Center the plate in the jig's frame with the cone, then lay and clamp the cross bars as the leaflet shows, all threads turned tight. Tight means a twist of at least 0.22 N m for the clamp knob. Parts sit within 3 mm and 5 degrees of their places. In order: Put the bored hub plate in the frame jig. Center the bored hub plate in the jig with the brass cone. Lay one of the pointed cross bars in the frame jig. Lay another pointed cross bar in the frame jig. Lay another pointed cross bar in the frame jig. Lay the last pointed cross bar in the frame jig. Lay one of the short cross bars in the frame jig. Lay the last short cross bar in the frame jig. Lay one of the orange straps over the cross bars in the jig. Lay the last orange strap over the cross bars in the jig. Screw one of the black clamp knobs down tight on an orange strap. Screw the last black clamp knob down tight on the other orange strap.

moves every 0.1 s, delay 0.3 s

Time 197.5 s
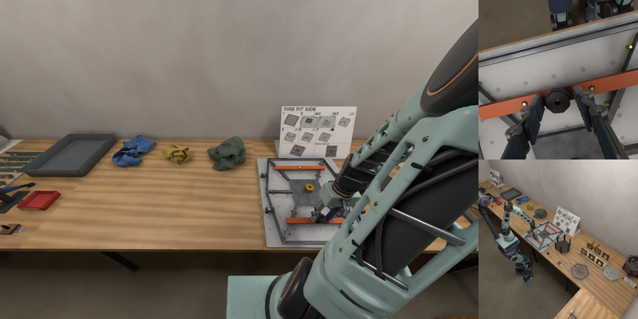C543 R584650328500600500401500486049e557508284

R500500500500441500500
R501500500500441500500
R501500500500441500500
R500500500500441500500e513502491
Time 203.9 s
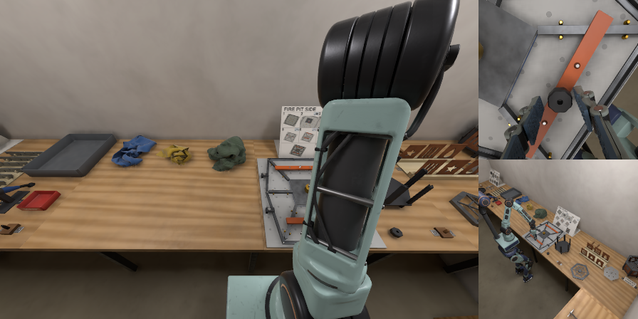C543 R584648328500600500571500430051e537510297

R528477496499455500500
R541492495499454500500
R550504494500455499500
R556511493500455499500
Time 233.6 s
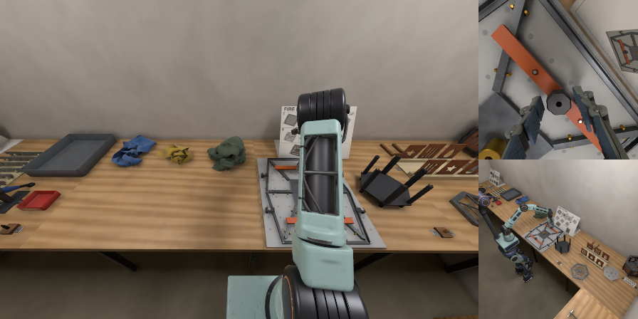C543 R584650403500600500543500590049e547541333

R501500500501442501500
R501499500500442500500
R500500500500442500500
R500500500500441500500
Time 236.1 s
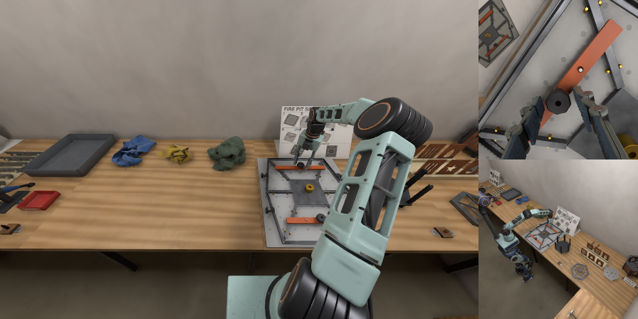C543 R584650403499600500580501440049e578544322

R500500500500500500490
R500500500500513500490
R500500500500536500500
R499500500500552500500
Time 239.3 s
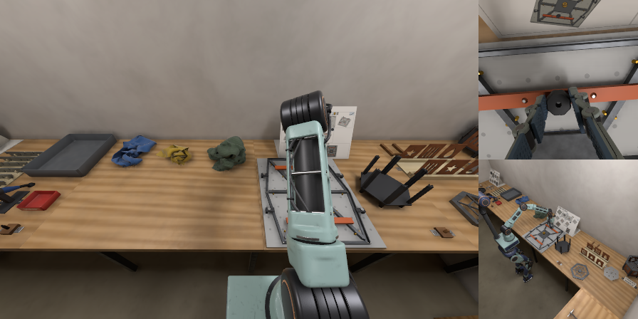C543 R584650403500600501598500519036e539545335

hold
hold
R500500499
hold
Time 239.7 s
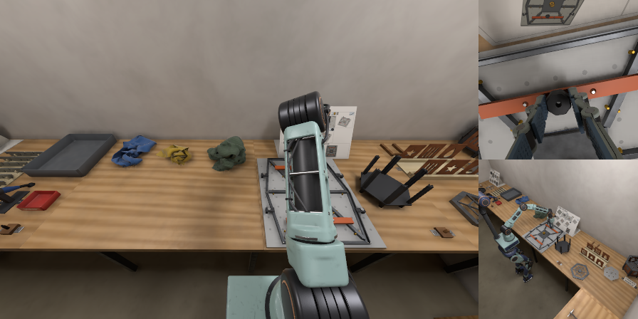C543 R584650403500600500600500507035e538545336

hold
hold
R500489499
R500477499500499500500
R500463500500497500500
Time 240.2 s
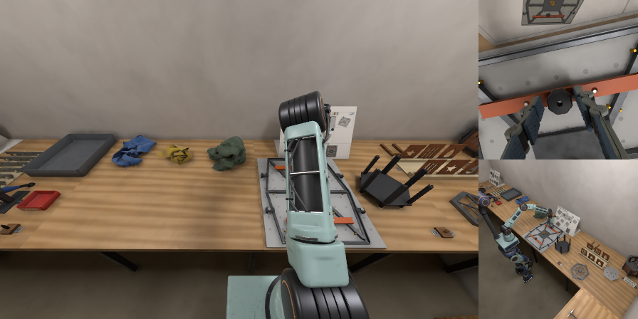C543 R584650403499600500600501506050e539545336

R500455500500495500500
R501451500500494500500
R500451500500494500500
R500461499499494500500
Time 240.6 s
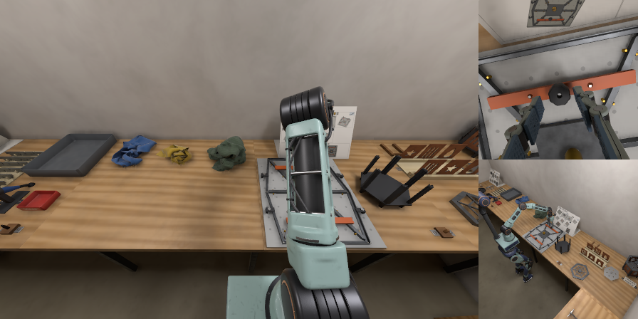C543 R584641403499600500600501508050e538541333

R500473499499494500500
R501487500
hold
hold
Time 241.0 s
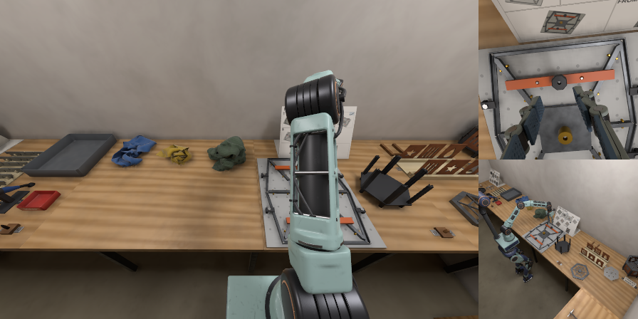C543 R584621403499600500599501517050e539535328

hold
hold
hold
hold
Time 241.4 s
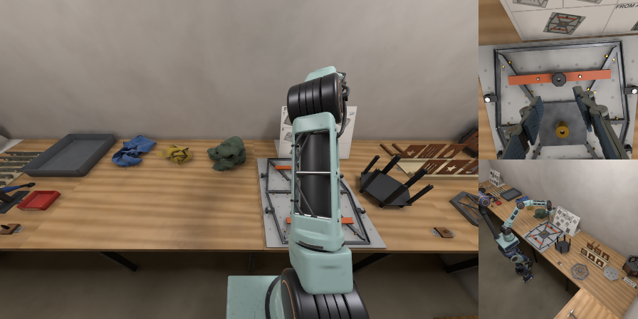C543 R584618402499600500598501520050e539534328

hold
hold
hold
hold
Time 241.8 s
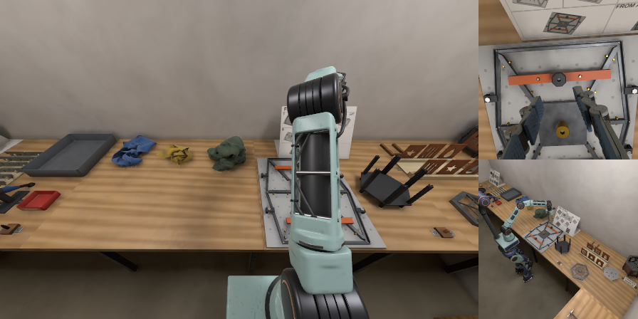C543 R584618402499600500598501520050e539534328

hold
hold
hold
hold
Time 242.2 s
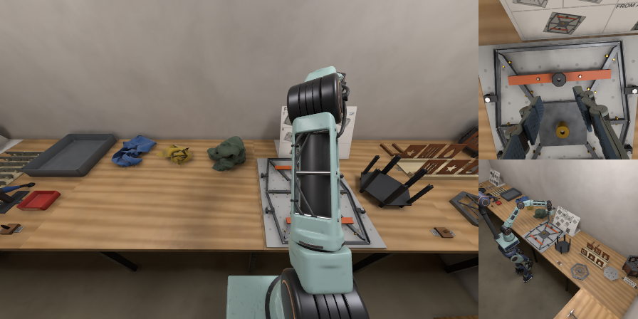C543 R584618402499600500598501520050e539534328

done
